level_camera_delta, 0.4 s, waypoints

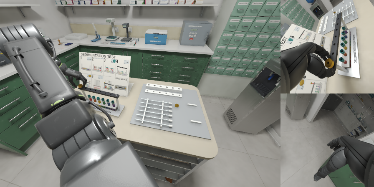R 495 285 -142, 1 100 0, 99 0 13, 81, tips 13 -10 103, 18 89 104, 3 90 105, -11 90 102, -24 88 86. L -379 381 516, 0 100 0, -94 0 -34, 32, tips 12 -17 104, 20 -61 105, 5 -62 106, -9 -34 51, -18 -34 47. Base. Head 54 41. Camera 1402, 0 66 76, 100 0 0

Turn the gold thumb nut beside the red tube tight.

R500500500500500500500m500500500r500500500 L501498500500399500501t499500500m500500500r500500504l500500501 B500500500
